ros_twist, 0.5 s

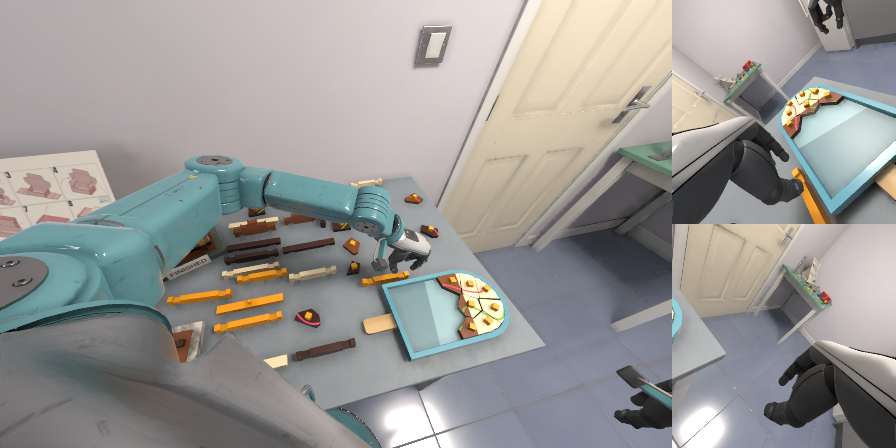R 420 -340 94, 0 0 -100, 84 -54 0, 18, tips 16 24 125, 15 70 125, 7 44 74. L 484 60 84, 1 0 -100, -67 74 -1, 18, tips 15 -24 124, 15 -70 126, 7 -44 74. Base. Head 32 46. Camera 140 42 552, 59 37 -72, 53 -85 0

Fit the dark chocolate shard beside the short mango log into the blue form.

right_twist: {linear: {x: 0.000, y: 0.000, z: 0.000}, angular: {x: 0.00, y: 0.00, z: 0.00}}
right_gripper: {position: 0.018}
right_thumb: {thumb_x: 0.000, thumb_y: 0.000, thumb_z: 0.000}
right_index: {index_x: 0.000, index_y: 0.000, index_z: 0.000}
right_middle: {middle_x: 0.000, middle_y: 0.000, middle_z: 0.000}
left_twist: {linear: {x: -0.030, y: 0.216, z: -0.027}, angular: {x: 0.00, y: -0.01, z: 0.50}}
left_gripper: {position: 0.018}
left_thumb: {thumb_x: 0.000, thumb_y: 0.000, thumb_z: 0.000}
left_index: {index_x: 0.000, index_y: 0.000, index_z: 0.000}
left_middle: {middle_x: 0.000, middle_y: 0.000, middle_z: 0.000}
cmd_vel: {linear: {x: 0.000, y: 0.000}, angular: {z: 0.000}}
head: {pan: 0.00, tilt: 0.00}
